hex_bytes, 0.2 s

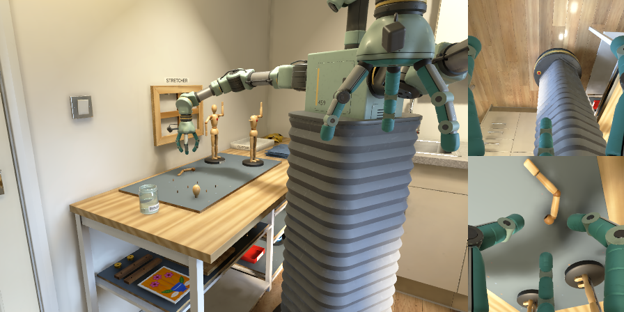R -235 343 1495, 1 100 0, -6 0 100, 55, tips 0 -36 146, 31 18 146, -31 18 146. L 214 68 422, 1 100 0, -100 1 -2, 142, tips 0 82 147, 71 -41 147, -71 -41 147. Base. Camera 475, 0 24 97, 100 0 0

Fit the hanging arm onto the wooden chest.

8338899AA80D8175549D1800800800800800800800800800800800800800800800000800800800800800800800800800800800800
